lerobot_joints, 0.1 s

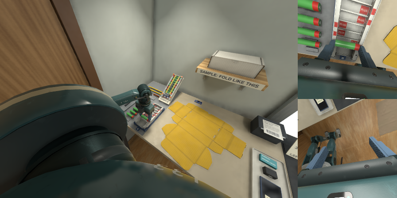R joints 30 107 -6 123 -63 102 -150, 284 -395 366, 0 0 -100, 0 -100 0, 110. L joints 0 54 -6 113 -126 98 31, 354 383 57, 1 0 -100, 16 -99 0, 63. Torso joints 443. Base. Head 47 41. Camera 87 62 577, 51 55 -66, 73 -68 0
{"right_j1.pos": 30.0, "right_j2.pos": 107.3, "right_j3.pos": -6.2, "right_j4.pos": 122.9, "right_j5.pos": -63.4, "right_j6.pos": 101.7, "right_j7.pos": -149.9, "right_grip.pos": 100, "left_j1.pos": -0.1, "left_j2.pos": 53.7, "left_j3.pos": -5.6, "left_j4.pos": 112.6, "left_j5.pos": -125.9, "left_j6.pos": 98.4, "left_j7.pos": 30.6, "left_grip.pos": 58, "t1.pos": 443.2, "forward.pos": 0.0, "left.pos": 0.0, "turn_left.pos": 0.0, "pan.pos": 46.9, "tilt.pos": 41.3}

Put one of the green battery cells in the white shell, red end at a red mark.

{"right_j1.pos": 30.0, "right_j2.pos": 107.3, "right_j3.pos": -6.2, "right_j4.pos": 122.9, "right_j5.pos": -63.4, "right_j6.pos": 101.7, "right_j7.pos": -149.9, "right_grip.pos": 100, "left_j1.pos": -0.6, "left_j2.pos": 53.3, "left_j3.pos": -6.3, "left_j4.pos": 111.9, "left_j5.pos": -126.7, "left_j6.pos": 97.2, "left_j7.pos": 30.3, "left_grip.pos": 50, "t1.pos": 443.2, "forward.pos": -0.1, "left.pos": -0.1, "turn_left.pos": 0.0, "pan.pos": 46.9, "tilt.pos": 41.3}
